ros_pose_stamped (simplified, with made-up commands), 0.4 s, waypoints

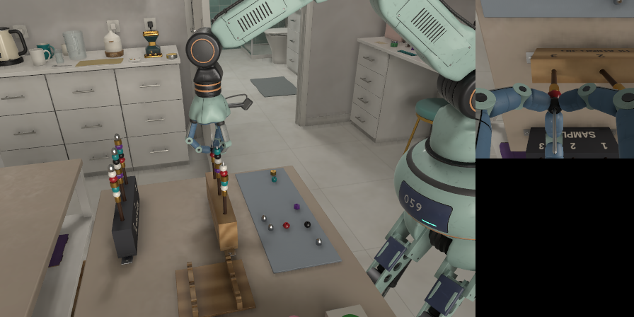R 501 -276 147, 0 1 -100, 73 69 0, 10, tips 0 -14 131, 12 7 131, -11 5 131. Base. Camera 816 456 562, -41 -78 -48, -88 48 -3
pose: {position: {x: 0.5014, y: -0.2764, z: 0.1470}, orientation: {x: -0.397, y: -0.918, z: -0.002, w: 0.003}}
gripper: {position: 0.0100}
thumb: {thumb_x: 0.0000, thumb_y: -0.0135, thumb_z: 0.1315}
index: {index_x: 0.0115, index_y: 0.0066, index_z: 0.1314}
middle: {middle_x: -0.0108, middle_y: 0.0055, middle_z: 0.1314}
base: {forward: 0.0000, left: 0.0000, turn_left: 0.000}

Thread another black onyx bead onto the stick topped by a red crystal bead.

pose: {position: {x: 0.5015, y: -0.2764, z: 0.1460}, orientation: {x: -0.402, y: -0.916, z: 0.001, w: -0.001}}
gripper: {position: 0.0102}
thumb: {thumb_x: 0.0000, thumb_y: -0.0146, thumb_z: 0.1315}
index: {index_x: 0.0126, index_y: 0.0066, index_z: 0.1314}
middle: {middle_x: -0.0119, middle_y: 0.0055, middle_z: 0.1315}
base: {forward: 0.0002, left: 0.0005, turn_left: 0.000}
